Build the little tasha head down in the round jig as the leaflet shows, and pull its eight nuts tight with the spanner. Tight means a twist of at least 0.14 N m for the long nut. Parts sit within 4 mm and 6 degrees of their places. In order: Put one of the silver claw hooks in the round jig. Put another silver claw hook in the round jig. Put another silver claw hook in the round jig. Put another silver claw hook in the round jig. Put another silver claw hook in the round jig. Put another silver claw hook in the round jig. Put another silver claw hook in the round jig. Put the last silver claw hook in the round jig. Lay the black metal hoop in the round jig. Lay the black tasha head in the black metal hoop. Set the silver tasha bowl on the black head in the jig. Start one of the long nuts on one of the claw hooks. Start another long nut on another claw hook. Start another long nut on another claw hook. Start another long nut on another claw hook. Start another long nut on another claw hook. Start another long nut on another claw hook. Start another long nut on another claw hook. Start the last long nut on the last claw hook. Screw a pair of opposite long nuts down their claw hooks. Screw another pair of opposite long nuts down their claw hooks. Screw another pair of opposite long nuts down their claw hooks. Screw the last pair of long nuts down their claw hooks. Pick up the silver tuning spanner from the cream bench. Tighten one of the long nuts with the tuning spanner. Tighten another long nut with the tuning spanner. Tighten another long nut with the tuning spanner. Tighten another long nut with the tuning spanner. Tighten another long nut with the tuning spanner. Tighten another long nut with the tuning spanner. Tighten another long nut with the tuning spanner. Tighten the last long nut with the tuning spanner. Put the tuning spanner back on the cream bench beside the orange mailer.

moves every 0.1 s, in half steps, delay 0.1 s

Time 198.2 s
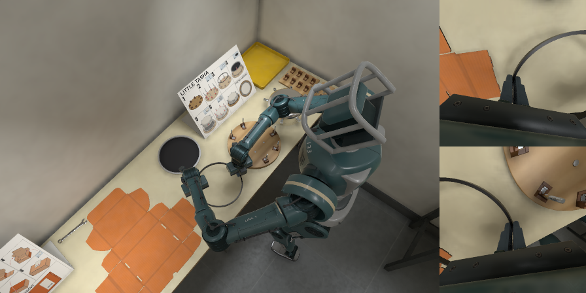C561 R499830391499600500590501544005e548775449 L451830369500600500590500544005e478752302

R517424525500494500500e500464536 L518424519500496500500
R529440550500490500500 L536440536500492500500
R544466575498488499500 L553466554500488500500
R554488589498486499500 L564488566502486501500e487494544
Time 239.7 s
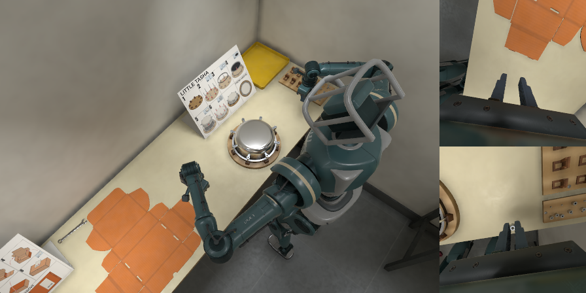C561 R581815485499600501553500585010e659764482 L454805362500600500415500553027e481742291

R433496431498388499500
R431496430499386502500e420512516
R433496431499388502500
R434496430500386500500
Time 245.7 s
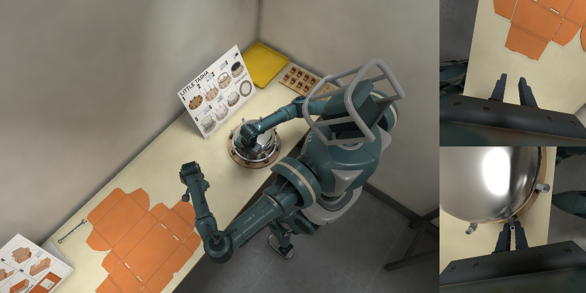C561 R510821409499600500583501444010e571781450 L454805362500600500415500553027e481741291

hold
hold
R500498500
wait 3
R500478500
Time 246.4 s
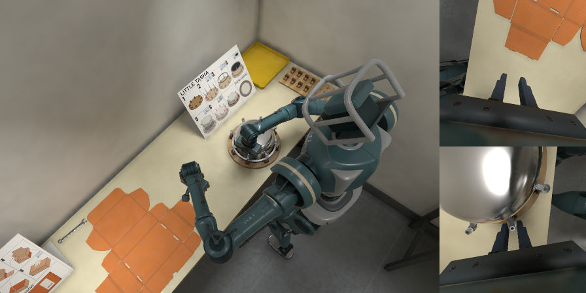C561 R510821409499600500583500445018e571781450 L454805362500600500415500553027e481741291

R505458503
R524462521e510488528
R548478546500502500500
R571490566500504500500
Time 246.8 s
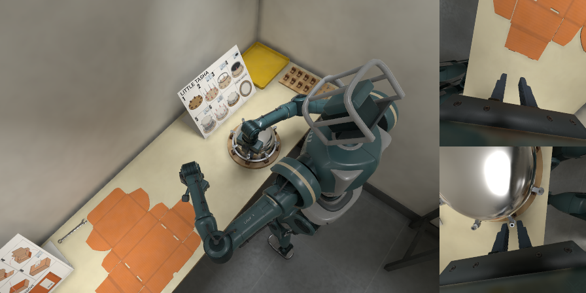C561 R512814410499600500583501445018e572779453 L454805362500600500415500553027e481742291

R585498578e578504578
R590500581501502498500e590488586
R594500583501504498500e600484578
R592502582e606474572
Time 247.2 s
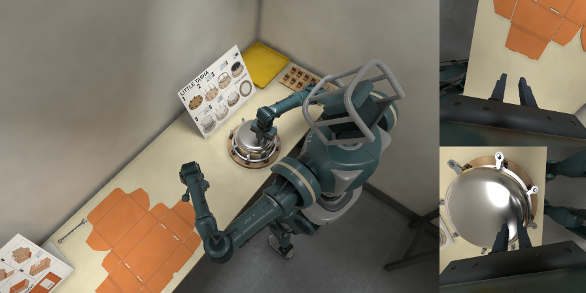C561 R529813427499600501582501443018e589779470 L454805362500600500415500553027e481742291

R592502585498502499500e612472562
R591500584498504499500e618480547
R590500581e620482532
R592502582501502498500e624476522
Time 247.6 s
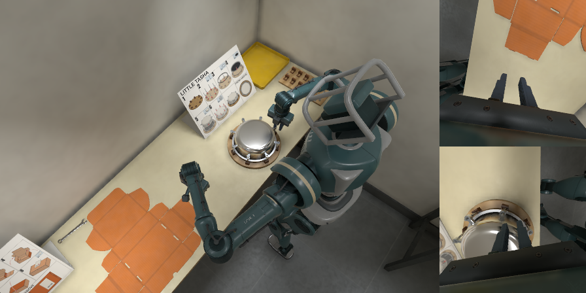C561 R549813446499600500581501441018e614775483 L454805362500600500415500553027e481741291

R590506581501504498500e622470511
R592512582
R591514584498502499500
R590516581498504499500
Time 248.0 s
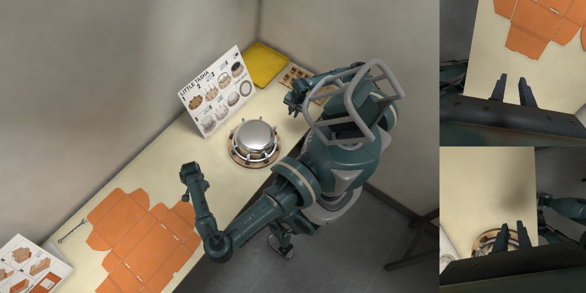C561 R569814465499600501579501439018e642768486 L454805362500600500415500553027e481741291

R589516583
R587516582500502500500
R589518583500504500500
R592518582
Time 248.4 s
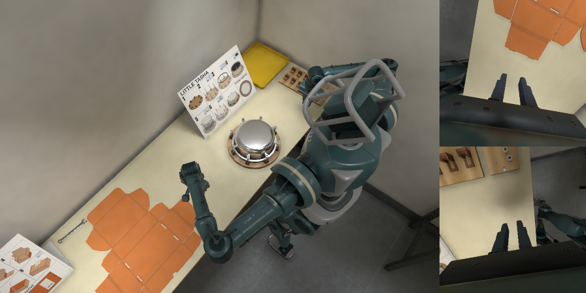C561 R589818483499600500578501437018e665759480 L454805362500600500415500553027e481741291

R590518581501502498500
R583522577500502500500
R577530572500504500500
R557546555
